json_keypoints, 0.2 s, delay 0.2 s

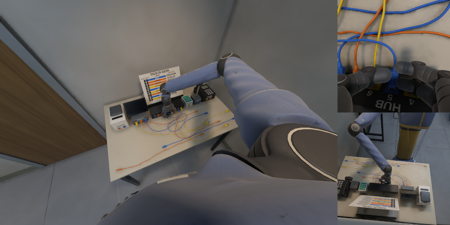R 745 -300 27, 8 -16 -98, -3 99 -16, 6, tips 0 -15 159, 15 11 161, -15 16 161. Base. Camera 128 -36 937, 56 -23 -79, -38 -92 0
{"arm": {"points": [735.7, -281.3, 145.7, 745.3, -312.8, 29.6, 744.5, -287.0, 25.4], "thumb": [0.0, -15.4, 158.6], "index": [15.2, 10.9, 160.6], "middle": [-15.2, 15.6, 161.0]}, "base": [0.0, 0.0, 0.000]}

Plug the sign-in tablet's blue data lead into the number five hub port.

{"arm": {"points": [741.0, -281.4, 145.7, 750.7, -309.9, 29.1, 750.1, -290.1, 26.0], "thumb": [0.0, 1.6, 147.7], "index": [15.2, -3.1, 151.6], "middle": [-15.2, -0.4, 152.0]}}
